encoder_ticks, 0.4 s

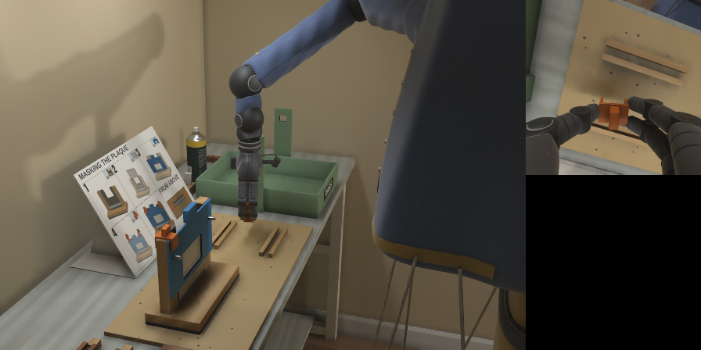R joints 94 58 -122 117 -64 -11 37, 605 -377 92, 1 0 -100, -31 95 0, 35, tips 0 -29 176, 15 29 178, -15 28 178. Torso joints 852. Camera 1 1133 843, 32 -87 -37, -94 -35 1
3123,2711,665,3380,1324,1926,2474,35,0,-29,176,15,29,178,-15,28,178,852

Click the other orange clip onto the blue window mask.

3218,2694,690,3439,1245,2003,2311,21,0,-16,172,15,18,175,-15,17,175,853
